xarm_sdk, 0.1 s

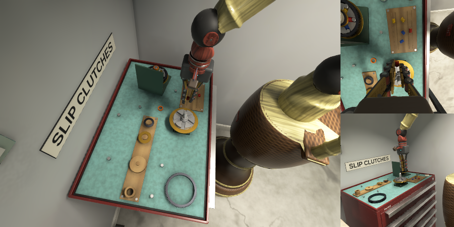R 474 156 118, 1 -1 -100, -99 -12 0, 11. Camera 452 542 609, 11 -51 -85, -94 -33 8
arm.set_servo_cartesian([474.0, 155.5, 118.0, -179.7, -0.9, -83.1])
arm.set_gripper_position(71)

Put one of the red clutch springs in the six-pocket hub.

arm.set_servo_cartesian([465.0, 202.0, 146.4, -179.9, -0.2, -81.6])
arm.set_gripper_position(52)
